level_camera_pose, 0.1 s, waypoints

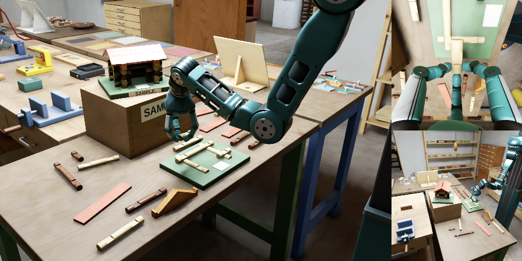R -47 511 1004, 0 100 0, 32 0 -95, 18, tips 0 -18 152, 17 10 152, -12 7 150. Base. Camera 648, 0 44 90, 100 -1 0
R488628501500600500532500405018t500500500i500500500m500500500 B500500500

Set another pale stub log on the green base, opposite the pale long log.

R495630496500600500532500405003t500504498i495498498m500499499
